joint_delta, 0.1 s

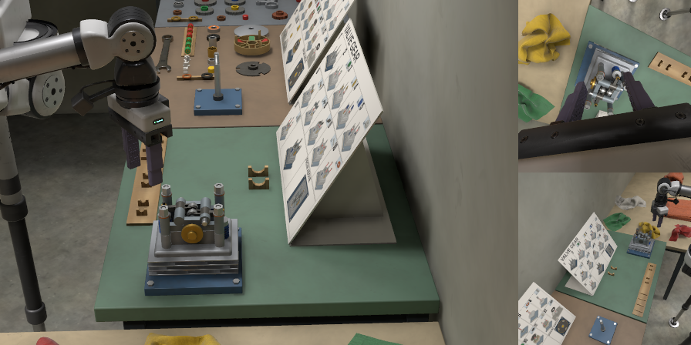R joints 115 110 -67 118 -61 100 153, 480 -289 212, 0 1 -100, -60 80 1, 55. Torso joints 582. Base. Camera 647 -1443 890, 1 86 -51, 100 -2 -1

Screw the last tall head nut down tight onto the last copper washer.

done
